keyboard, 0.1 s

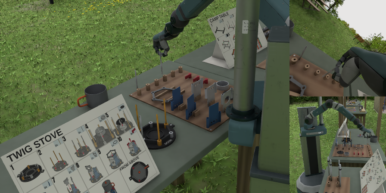R 13 591 1417, -6 99 9, -55 -11 83, 0, tips 17 36 106, 19 53 108, 7 44 68. Base. Camera 737, -5 49 87, 100 10 0

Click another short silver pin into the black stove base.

> a3 r1 s21 q1
